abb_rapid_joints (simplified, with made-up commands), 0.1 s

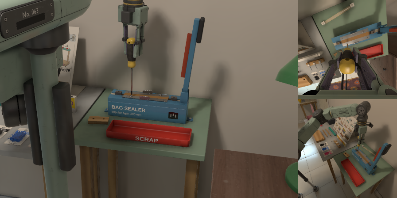R joints -40 108 75 89 72 105 -42, 739 -61 247, -1 1 -100, -20 -98 -1, 30. Torso joints 612. Base. Camera -449 -498 642, 87 27 -41, 31 -95 3
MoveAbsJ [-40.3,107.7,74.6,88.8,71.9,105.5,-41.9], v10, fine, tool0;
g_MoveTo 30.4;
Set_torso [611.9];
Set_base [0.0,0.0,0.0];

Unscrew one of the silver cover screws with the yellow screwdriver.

MoveAbsJ [-40.2,107.6,74.2,89.1,72.2,105.7,-13.4], v20, fine, tool0;
g_MoveTo 0.1;
